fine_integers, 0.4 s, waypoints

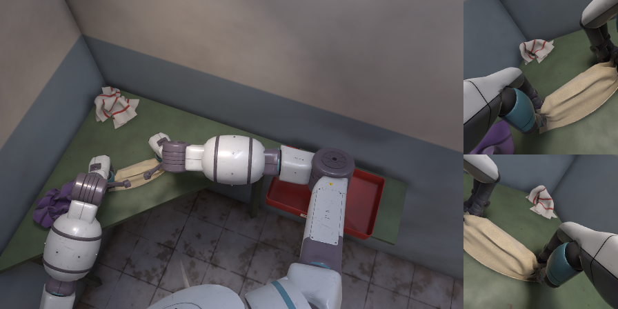R 742 -88 20, 1 0 -100, 100 10 1, 0, tips 18 45 153, 28 64 155, 6 54 151. L 737 104 20, 0 0 -100, -100 8 0, 0, tips 19 -43 153, 28 -64 155, 6 -60 152. Base. Camera 111 -87 1286, 40 -16 -90, -38 -92 0
74179,-8813,2032,21055,23254,141,0,1795,4530,15254,2812,6415,15527,636,5407,15084,73726,10439,2038,-21328,23064,-101,0,1852,-4307,15254,2798,-6363,15500,623,-5996,15236,0,0,0

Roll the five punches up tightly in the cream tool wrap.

74223,-8976,1679,21052,23246,87,0,2432,7115,14273,2881,4273,14606,670,5181,14970,73757,10477,1675,-21320,23073,-45,0,2406,-6992,14241,2830,-4391,14601,681,-5501,14933,-10,8,-2
